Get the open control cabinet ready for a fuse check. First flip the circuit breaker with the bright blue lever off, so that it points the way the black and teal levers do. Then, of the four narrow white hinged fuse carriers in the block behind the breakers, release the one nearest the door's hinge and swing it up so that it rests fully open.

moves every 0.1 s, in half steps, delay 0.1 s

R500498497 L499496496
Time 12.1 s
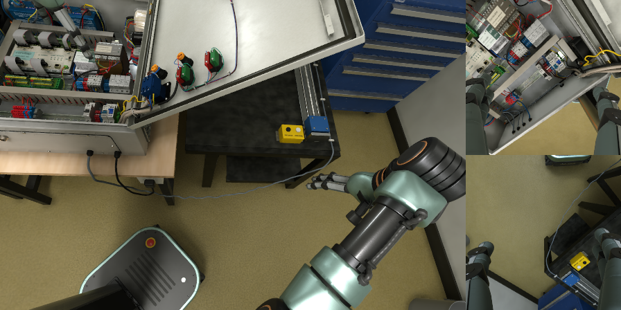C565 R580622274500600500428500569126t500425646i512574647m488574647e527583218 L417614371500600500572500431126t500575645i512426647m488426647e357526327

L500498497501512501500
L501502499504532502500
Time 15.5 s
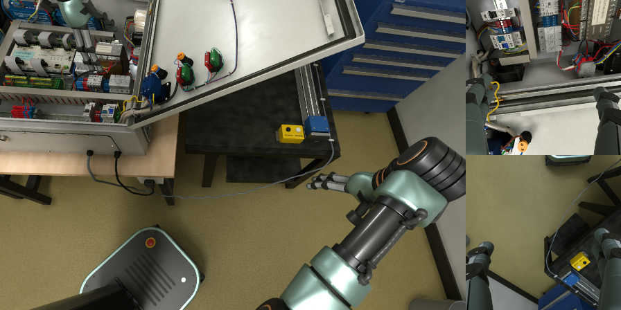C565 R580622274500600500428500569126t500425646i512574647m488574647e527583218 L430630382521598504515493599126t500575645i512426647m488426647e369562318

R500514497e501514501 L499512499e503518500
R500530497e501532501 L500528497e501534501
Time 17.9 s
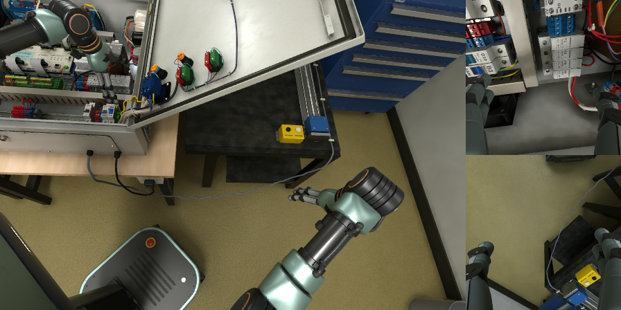C565 R580652274500600500428500569126t500425646i512574647m488574647e527613218 L431668382521598504515493599126t500575645i512426647m488426647e372596316

L499520493
L499508484
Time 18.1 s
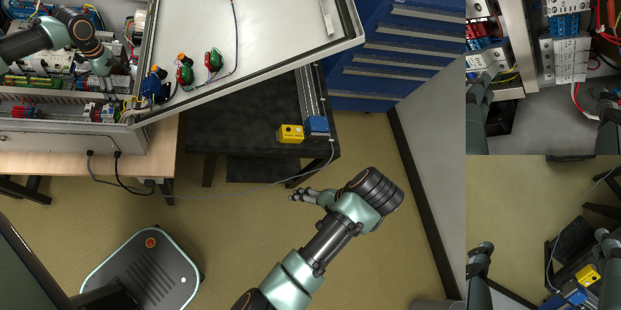C565 R580652274500600500428500569126t500425646i512574647m488574647e527613218 L431672381521598504515493599126t500575645i512426647m488426647e374599315

L498502477
L500500473
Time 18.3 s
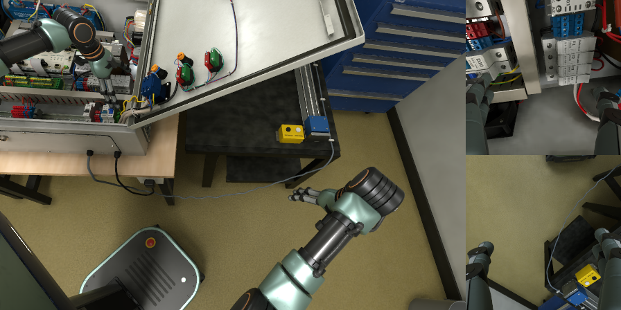C565 R580652274500600500428500569126t500425646i512574647m488574647e527613218 L431672380521598504515493599126t500575645i512427647m488426647e374599314

L500502470
L502504469i500493498
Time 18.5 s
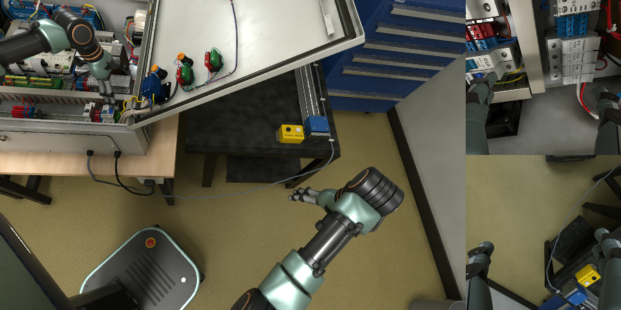C565 R580652274500600500428500569126t500425646i512574647m488574647e527613218 L430671378520598503516493599126t500575645i512433649m488426647e372598313

L502506469i500489496
L503508470i500484494
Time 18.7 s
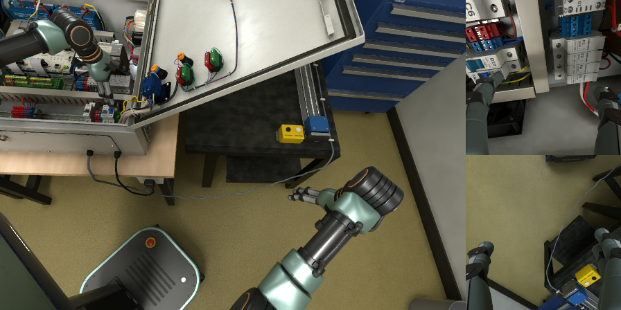C565 R580652274500600500428500569126t500425646i512574647m488574647e527613218 L430671376520598503516493598125t500575646i512441651m488426647e370598313

R500498497 L504508472i500478493
L504506475i500473491
